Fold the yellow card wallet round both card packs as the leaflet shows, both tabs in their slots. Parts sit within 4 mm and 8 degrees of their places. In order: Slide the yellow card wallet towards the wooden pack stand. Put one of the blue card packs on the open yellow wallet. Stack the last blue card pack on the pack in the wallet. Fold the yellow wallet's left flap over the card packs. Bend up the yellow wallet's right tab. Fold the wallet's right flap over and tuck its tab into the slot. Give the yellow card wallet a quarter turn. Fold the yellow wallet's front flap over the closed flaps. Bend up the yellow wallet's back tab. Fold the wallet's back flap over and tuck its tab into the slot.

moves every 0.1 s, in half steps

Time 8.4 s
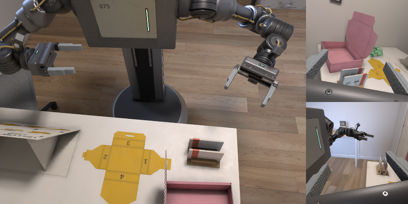C559 R436643378600507502504477403110e325675411 L563666353444507417417497556110e608692465

hold
B496500506
B485500521
L501498504 B472499539
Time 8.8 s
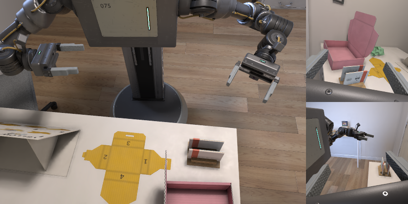C559 R439644379600507506508477403110e326675410 L567666360448508415415497552110e608692471

L504496511 B465498551
R504496509 B464498551
B470499540
B483500522
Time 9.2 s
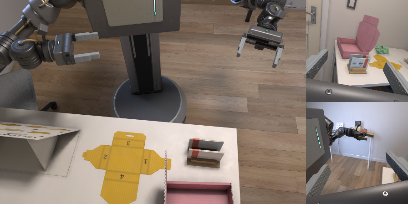C559 R451643392598507520521477405110e335675404 L580666390460507409409497540110e604691505

hold
R497502492 L497502490
hold
hold
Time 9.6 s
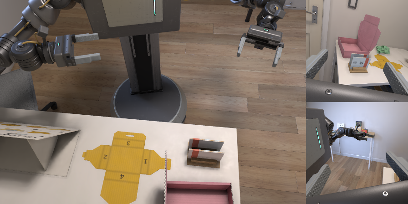C559 R450643391598507520521477405110e336675404 L580666389460507409408497540110e604692508

hold
hold
hold
R508528469506514511490 L484508475498512493460
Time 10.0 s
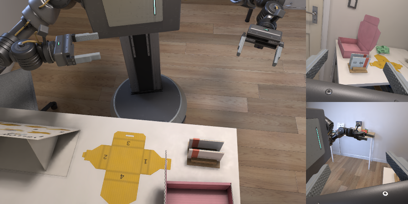C559 R451644390598508519520478405110e336675404 L579666389459507409409498541110e604692508

R515556439513528522500 L467516451496528483460
R520578414520540531500 L453524426493540474460
R523590402523544535500 L445530415492546471500
R521588407521544534500 L445530419492546471460
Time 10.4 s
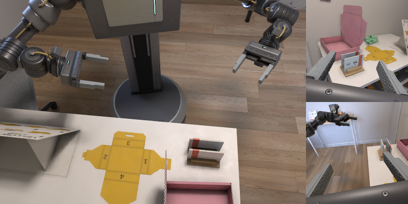C559 R455661372596529494495494400100e339674399 L569672373435512425426516566074e617686488

R514578418518540531500 L452526428493542474460
R511570427516538530500 L459522439495536474460
R510562435515534527500 L468520449500528477473
R510558442512530524500 L476518457504524478500
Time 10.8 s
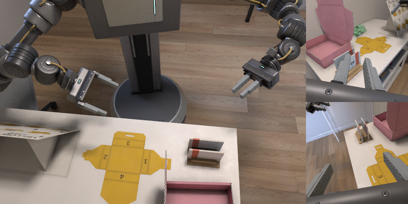C559 R458675357584549475470503405100e348673388 L560677361422524443449529581026e627673465

R509556443513528522500 L479518460506522479500e498488405
R510556442515530523500e543476454 L477516459509522478500e489498395
R510558440515530523500e540458451 L477516459514520473500e482488386
R508560439514530525500e540448451 L480516462518518470500
